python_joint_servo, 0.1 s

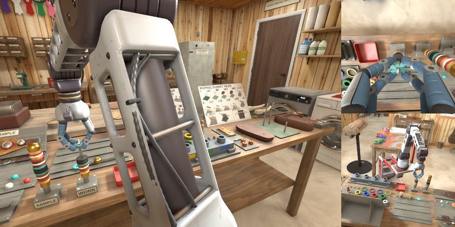R joints 15 16 93 1 71 -72, 818 -135 191, 0 1 -100, 56 83 1, 13, tips 19 -15 146, 18 14 146, -18 14 146, -18 -14 146. Torso joints 313. Base. Camera 291 112 468, 51 -80 -33, -84 -54 0
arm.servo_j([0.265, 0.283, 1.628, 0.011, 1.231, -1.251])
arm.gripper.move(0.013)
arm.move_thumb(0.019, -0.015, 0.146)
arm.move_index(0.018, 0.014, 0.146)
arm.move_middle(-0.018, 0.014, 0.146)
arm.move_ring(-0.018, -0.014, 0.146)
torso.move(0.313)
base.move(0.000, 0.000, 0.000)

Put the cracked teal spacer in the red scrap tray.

arm.servo_j([0.265, 0.283, 1.626, 0.011, 1.232, -1.251])
arm.gripper.move(0.000)
arm.move_thumb(0.018, -0.012, 0.145)
arm.move_index(0.018, 0.010, 0.145)
arm.move_middle(-0.018, 0.010, 0.144)
arm.move_ring(-0.018, -0.010, 0.145)
